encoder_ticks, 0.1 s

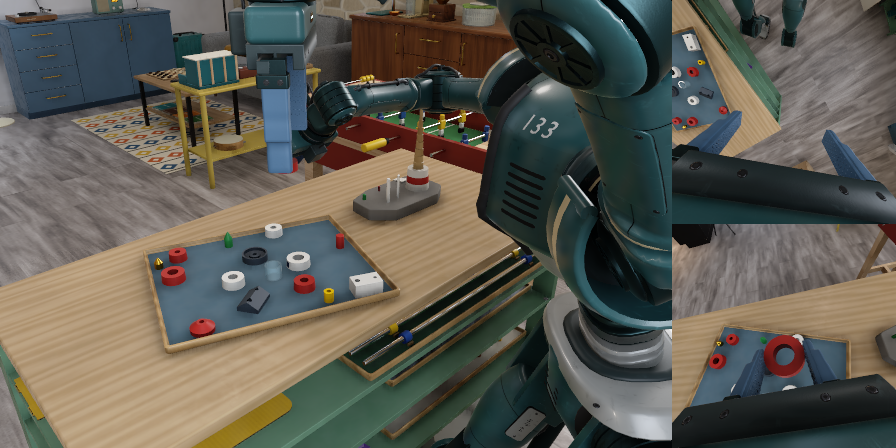R joints 59 70 -60 123 36 -97 -93, 476 -399 214, 52 -49 -70, -68 -73 1, 50. L joints 148 35 -115 96 -44 98 -126, 383 163 452, 0 0 -100, 0 100 0, 110. Torso joints 429. Base. Camera 308 679 622, 6 -89 -45, -100 -6 -1
2720,2839,1369,3448,2459,942,993,50,3730,2448,740,3141,1547,3165,611,110,429,0,0,2048

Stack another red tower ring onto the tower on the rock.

2716,2919,1398,3481,2506,897,1042,40,3731,2448,740,3142,1547,3164,612,110,429,0,0,2048
